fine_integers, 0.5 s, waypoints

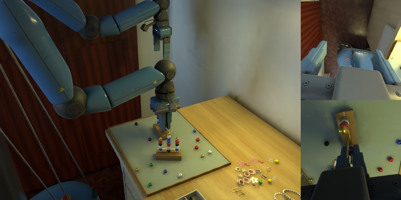R 496 -166 65, -1 0 -100, 100 5 -1, 11. L 645 204 196, 0 0 -100, 0 -100 0, 94. Base. Camera 141 -957 695, 30 80 -51, 93 -37 -3
49587,-16588,6492,-21662,-22703,59,1130,64534,20377,19645,-31415,-5,11,9400,0,0,0

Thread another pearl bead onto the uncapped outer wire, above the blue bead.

49581,-16558,6328,-21679,-22722,-39,2630,64548,20322,19638,-31412,-8,14,9400,13,6,-1
